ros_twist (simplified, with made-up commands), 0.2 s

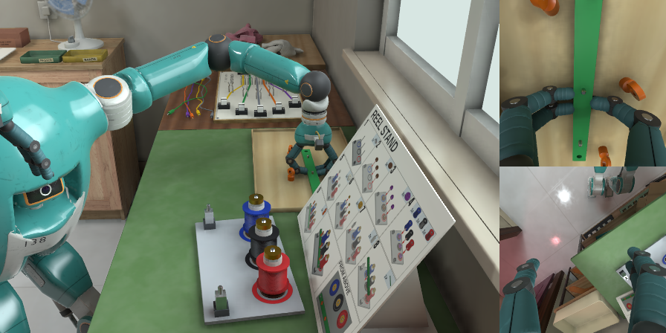R 379 -223 280, 0 0 -100, 0 100 0, 126, tips 0 -75 146, 12 74 147, -12 74 147. L 506 506 3, 0 0 -100, -82 -57 0, 19, tips 0 18 128, 12 -18 129, -12 -18 129. Base. Camera 1009 -551 628, -49 74 -46, 84 54 -2

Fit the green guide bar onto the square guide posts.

right_twist: {linear: {x: 0.000, y: 0.000, z: 0.000}, angular: {x: 0.00, y: 0.00, z: 0.00}}
right_gripper: {position: 0.126}
right_thumb: {thumb_x: 0.000, thumb_y: 0.000, thumb_z: 0.000}
right_index: {index_x: 0.000, index_y: 0.000, index_z: 0.000}
right_middle: {middle_x: 0.000, middle_y: 0.000, middle_z: 0.000}
left_twist: {linear: {x: 0.000, y: 0.000, z: 0.000}, angular: {x: 0.00, y: 0.00, z: 0.00}}
left_gripper: {position: 0.003}
left_thumb: {thumb_x: 0.000, thumb_y: 0.000, thumb_z: 0.000}
left_index: {index_x: 0.000, index_y: 0.000, index_z: 0.000}
left_middle: {middle_x: 0.000, middle_y: 0.000, middle_z: 0.000}
cmd_vel: {linear: {x: 0.000, y: 0.000}, angular: {z: 0.00}}
